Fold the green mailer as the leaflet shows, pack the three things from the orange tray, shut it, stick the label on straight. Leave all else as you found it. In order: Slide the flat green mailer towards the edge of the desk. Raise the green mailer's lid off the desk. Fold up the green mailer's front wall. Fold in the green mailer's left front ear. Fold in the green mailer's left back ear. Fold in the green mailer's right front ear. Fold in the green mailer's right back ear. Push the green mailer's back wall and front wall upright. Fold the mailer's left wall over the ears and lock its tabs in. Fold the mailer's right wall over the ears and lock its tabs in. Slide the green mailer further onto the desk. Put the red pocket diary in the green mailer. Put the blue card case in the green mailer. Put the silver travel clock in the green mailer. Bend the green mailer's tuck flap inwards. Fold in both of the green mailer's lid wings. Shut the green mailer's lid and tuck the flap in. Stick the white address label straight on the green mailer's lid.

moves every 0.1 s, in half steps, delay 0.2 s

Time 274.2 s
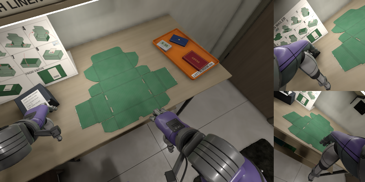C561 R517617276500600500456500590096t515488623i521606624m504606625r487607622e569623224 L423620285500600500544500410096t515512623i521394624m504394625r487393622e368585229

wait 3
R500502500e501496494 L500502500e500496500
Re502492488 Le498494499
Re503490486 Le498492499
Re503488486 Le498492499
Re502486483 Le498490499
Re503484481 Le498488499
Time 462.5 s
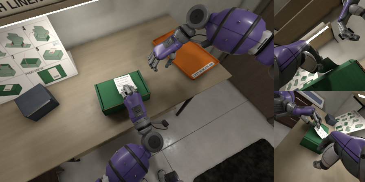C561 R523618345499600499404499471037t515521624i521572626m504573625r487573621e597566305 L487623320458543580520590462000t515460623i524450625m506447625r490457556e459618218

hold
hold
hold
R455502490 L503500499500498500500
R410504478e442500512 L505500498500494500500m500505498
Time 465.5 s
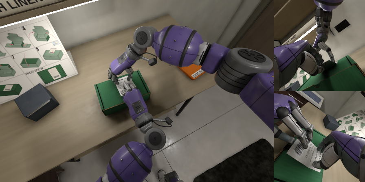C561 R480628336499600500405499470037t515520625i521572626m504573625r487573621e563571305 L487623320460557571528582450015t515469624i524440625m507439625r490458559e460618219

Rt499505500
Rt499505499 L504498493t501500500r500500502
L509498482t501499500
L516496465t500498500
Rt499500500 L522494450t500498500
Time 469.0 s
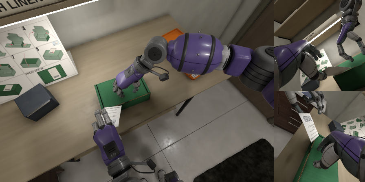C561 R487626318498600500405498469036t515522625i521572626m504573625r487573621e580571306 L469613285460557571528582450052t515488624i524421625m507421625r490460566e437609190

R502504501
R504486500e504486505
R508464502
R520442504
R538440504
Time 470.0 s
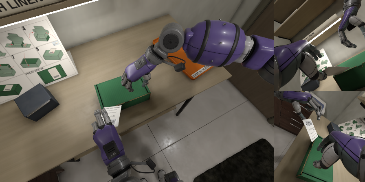C561 R499614320498600500405498469036t515522625i521572626m504573625r487573621e591565306 L469613286460557571528582450052t515488624i524421625m507421625r490460566e437609190

R594486520
R594488518
R590488518
R555492511
R520498504
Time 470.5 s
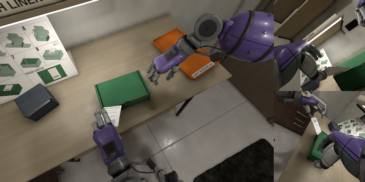C561 R523610325498600500405498469036t515522625i521572626m504573625r487573621e610562300 L469613286460557571528582450052t515488624i524421625m507421625r490460566e437609190

hold
hold
hold
L501502498t500496500i500503500m499503500
L502504496t500494500i500505500m499505500
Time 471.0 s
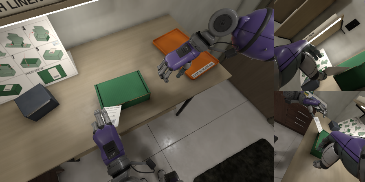C561 R530609326498600500405498469036t515522625i521572626m504573625r487573621e615561298 L469613286460557571528582450052t515488624i524421625m507421625r490460566e437609190

L502506496t500494500i500505500m500505500
L502506496t500495500i500505500m500505500
L502506496t500496500i500505500m500505500
L502506496t500496500i500505500m500505500
L502506496t500496500i500505500m500505500
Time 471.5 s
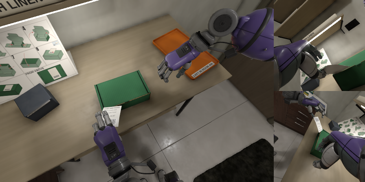C561 R530609326499600499405498469036t515522625i521572626m504573625r487573621e615561298 L470614285460557571528582450039t515481624i524427625m506427625r490460566e437609190

L502506496t500496500i500505500m500505500
L501504498t500496500i500505500m500505500
L501504498t500496500i500505500m500505500
L502506496t500495500i500505500m500505500
L502506496t500495500i500505500m500505500
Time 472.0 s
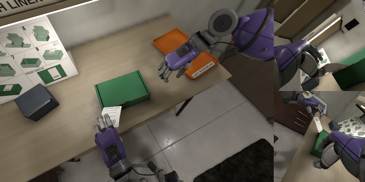C561 R530609326499600499405498469036t515522625i521572626m504573625r487573621e615561298 L470616284460557571528582450026t515475624i524435625m506435625r490460566e438610189

L502506496t500495500i500505500m500505500
L502504496t500495500i500505500m500505500
L501504498t500495500i500505500m500505500
Lt500495500i500506500m500505500
Lt500495500i500506500m500505500
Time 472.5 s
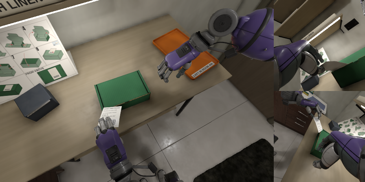C561 R530609326499600499405498469036t515522625i521572626m504573625r487573621e615561298 L471617283460557571528582450011t515468624i524442626m506443626r490460566e438610188

Lt499495500i500505500m500505500
Lt499495500
Lt500495500
R499502502 L500498500502498501500t500496499i499504499m500502499
R493506512 L503486504507494504500t501492497i498506498m500505497r500500498
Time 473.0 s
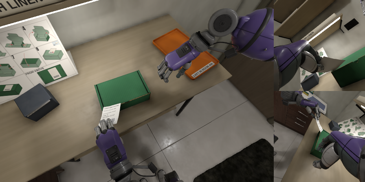C561 R530609326499600499405498469036t515522625i521572626m504573625r487573621e615561298 L471617283460557571528582450000t515462625i524449626m506449626r490460566e438610188

R489510526 L507474508513488505500t501489495i498508497m499507496r500500497
R485512533 L514470521519484508500i498506497m499506496
R484514535 L517474532522482509500t501487496i498507498m499507497r500500497e546532549
R487514534 L522482543524482510500t502487496r500500497
R487512534 L527486552524482510500
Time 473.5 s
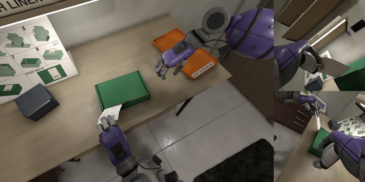C561 R528611331499600499405498469036t515522625i521572626m504573625r487573621e611562300 L472612286451548573529588461000t515462624i524451625m506450625r490460563e443614191

R485512533 L528496558519484508500r500500497
R485512533e468498513 L529502560517486507500
R486514531 L528508562515488506500
R485512533 L527510564513490505500r500499498
R485514533 L529512565511490506500
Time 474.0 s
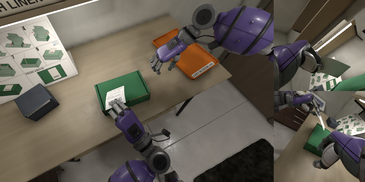C561 R524614340499600499405498469036t515522625i521572626m504573625r487573621e603564303 L479610300437530572526595483000t515461624i524450625m506450626r490460559e459621207

R487512534 L528510567512490507500
R487512534 L527512564513490505500r500499498
R487512529 L524512558512492504500
R491508518 L515506535
L506502514500498500500
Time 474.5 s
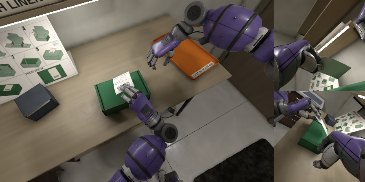C561 R520617348498600499405498469036t515522625i521572626m504573625r487573621e593565306 L486612317429518568522598497000t515461624i524450625m506450626r490458556e475620224

hold
hold
L501514498493500510500
L504526497484500521500
L505534496480498526500
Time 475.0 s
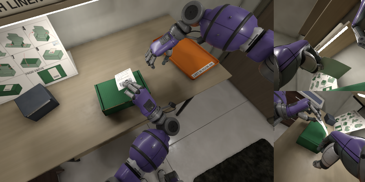C561 R520618350498600499405498469036t515522625i521572626m504573625r487573621e590565306 L487612320428517567521598498000t515461624i524450625m506450626r490458556e480618229

L505530496481498524500e490500497
L504526497479500514500e489502494
L502518501478500502500e489504490
L502514501476500494500
L500510500473500491500
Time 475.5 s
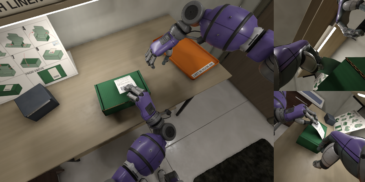C561 R520618350499600499405498469036t515522625i521572626m504573625r487573621e590565306 L488620319424515564504598481000t515461624i524450625m506450626r490458556e478619228

L499506502472500490500
L499504502472500490500
L499502502473502488500
L499502502474500489500
L501500503483500493500
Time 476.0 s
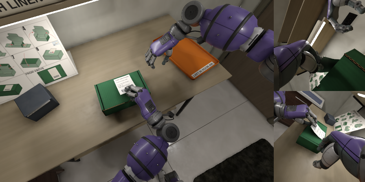C561 R520618350498600499405498469036t515522625i521572626m504573625r487573621e591566306 L488623320426537557512590457000t515461624i524450625m506450626r490458556e476620224

L502500501493500496500
hold
Li499505498r500499500
R494500499
R461500489
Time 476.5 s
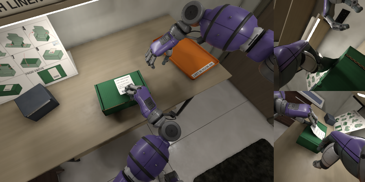C561 R520618350499600499405498469036t515522625i521572626m504573625r487573621e591566306 L488623320429546553516584448000t515461624i524450625m506450626r490458556e477621223

R424502476
R403502470e444498507
R401502469e438496506
R403502470e436498502
R408506470500502500500
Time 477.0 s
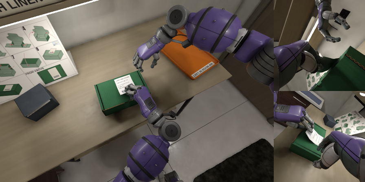C561 R504618345499600499405499469036t515522625i521572626m504573625r487573621e583566307 L488623320429546553516584449000t515461624i524450625m506450626r490457556e477621223

R411508471
R423512475
R446522483
R470532489
R490534497
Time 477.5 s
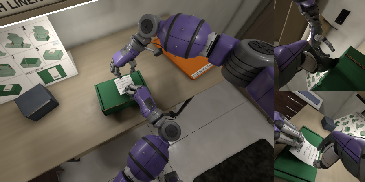C561 R482621338499600499405499470036t515522625i521572626m504573625r487573621e566567307 L488623320429546553516584449000t515461624i524450625m506450626r490457556e477621223

R496532498
R500526500
R500522500
hold
hold
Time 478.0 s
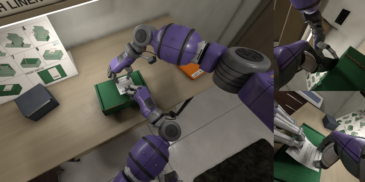C561 R480628337499600499405499470036t515521625i521572626m504573625r487573621e561571305 L488623320429546553516584449000t515461624i524450625m506450626r490457556e477621223

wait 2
Rt499500500
hold
Rm500499501
R502512501
hold
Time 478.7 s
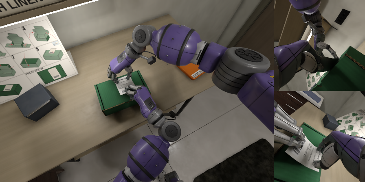C561 R480628337499600500405499470036t515521624i521572626m504573625r487573621e560571305 L488623320429546553516584449000t515461624i524450625m506450626r490457556e477621223

Lt501490497i499504499m500505497
Rm499500500 Lt500497499i500501499m500502499
Rt499502499 Lt500501500i500499500m500499500
Lt500501500
Lt500502500i500498500m500498500
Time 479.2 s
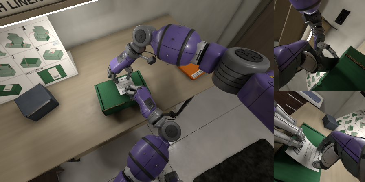C561 R479628337499600500405499470036t515520624i521572626m504572625r487573621e560571305 L488623319429546553516584449000t515462625i525450626m507450626r490457556e477621223

Lt500503500i500497500m500497500
Rm500501501 Lt500506500i500492500m500492500r500501502
Lt500511500i500487501m500488500r500501505
Rt498503501 Lt499511499i499490500r500503507
Lt499509499r500502507
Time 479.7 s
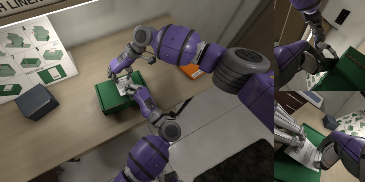C561 R479628337498600500405498470037t515520624i521572626m504572625r487573621e560571305 L488623319429546553516584449008t516467625i525444625m506444625r490457557e477621223

Lr500501505
Lt498503499r500500503
Lt497501500
Lt497500500r500500501
Lt497499500
Rt498502499 Lt497498500
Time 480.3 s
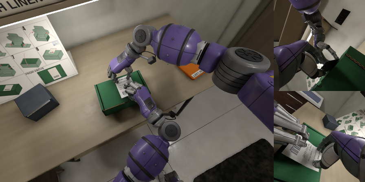C561 R480628337499600500405499470036t515521625i521572626m504572625r487573621e560571305 L488623320429545553516584449026t516477624i524436625m506436626r490460565e477621223

Lt497498500
Lt498498500
Lt498498500
Lt499498500
Rm501501500 Lt501498501
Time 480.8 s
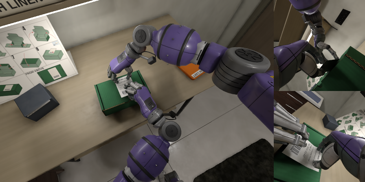C561 R480628337499600500405499470036t515521624i521572626m504572625r487573621e561571305 L488623320429546553516584449023t515474624i524436625m506436626r490460566e477621223

Lt502497501
Rt497503500
L501500494t501498500
L504500488
Rt497502500m500500501 L507500483
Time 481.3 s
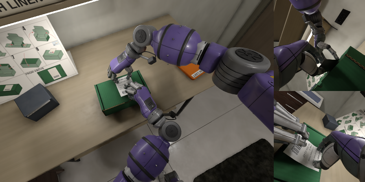C561 R480628337499600500405499470036t515521624i521572626m504573625r487573621e561571305 L488623319429546553516584449020t515471625i524436625m506436626r490460566e477621223

L507500483
L507498483
Rm499500501 L506498485
hold
hold
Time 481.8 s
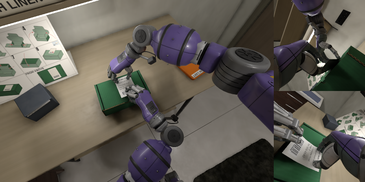C561 R480628337499600500405499470036t515521624i521572626m505572625r487573621e560571305 L490623315429546553516584449019t515470625i524436625m506436626r490460566e477622221

L499502502
hold
R502512501m500501500 L501500498t500502500i500498500m500498500
R502502501 L504492480t500508500i500492500m500492500
R502492501 L502484458t500513500i500487500m500487500
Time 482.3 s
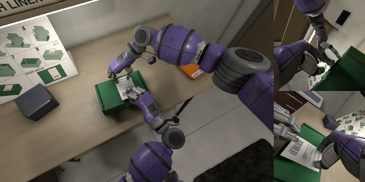C561 R480628337499600500405499470036t515521625i521572626m504572625r487573621e561571305 L490623314429546553516584449019t515470625i524436625m506436626r490460566e477622220

R500480500m500501500 L474480450t500513500i500487500m500487500e461504466
R502474496t501499500 L445480453e439498461
R510484476t502498500m500499500e535488507 L426482457e430492457
R519498456m500499500e553496507 L423484457
R517514464e539506503 L425484458t500501500
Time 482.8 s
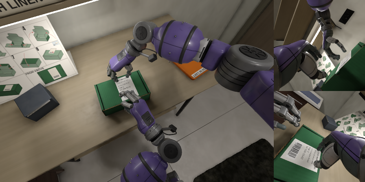C561 R480624336499600500405499470035t513523624i521572626m504573625r487573621e562569306 L483618304429546553516584449048t515484625i524421625m507421626r490460566e470623213

R508524484e513512498 L423484457
R500526500 L422484459
R497526501 L425484463
R498518499 L456490477
R501512498 L484496492
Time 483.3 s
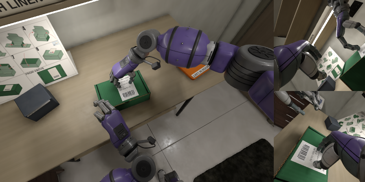C561 R482628331499600499405499470036t514521624i521572626m504572625r487573621e569570306 L463614293429546553516584448050t515485625i524421625m507421626r490460566e451618200

R503512499
Rt501502500
hold
Rt502502500
R502508501
R502490501
